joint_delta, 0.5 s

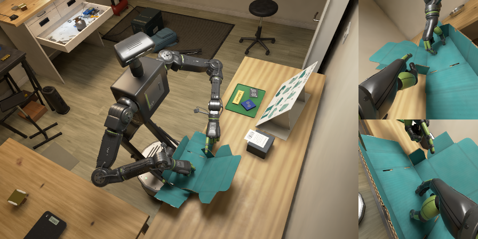R joints 6 61 -23 128 52 -59 11, 374 -228 877, 0 1 -100, 82 57 1, 48, tips 15 15 124, 24 78 125, 6 78 125, -10 40 66, -21 39 59. L joints 62 36 -82 107 68 -32 -2, 437 -31 915, 10 -30 -95, -32 89 -31, 0, tips 29 -85 80, 27 -144 97, 6 -40 64, -10 -38 58, -22 -38 54. Torso joints 452. Base. Camera 751 -705 2138, -36 49 -79, 87 47 -11

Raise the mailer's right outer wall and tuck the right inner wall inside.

R495495495492493508495499t500502500i500499500m500500500r500500500l500500500 L498486491455537519451500t500500500i500499499m500500500r500500500l500500500 B500500500
